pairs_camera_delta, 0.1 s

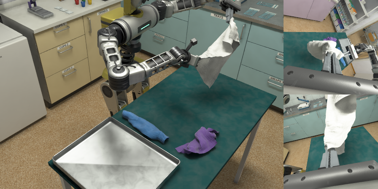R 269 -174 1403, 56 -1 83, 76 41 -51, 2. L 444 -377 1422, -15 95 -28, -85 -27 -46, 3. Base. Camera 1003, 1 -79 -62

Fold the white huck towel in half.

R: position x=-6 y=-27 z=-25 rotation rx=-5.5 ry=-3.1 rz=+3.3 grip=+1 | L: position x=+13 y=+13 z=+29 rotation rx=-3.1 ry=+6.3 rz=+2.1 grip=+1 | base forward=+0 left=+0 turn_left=+0.0
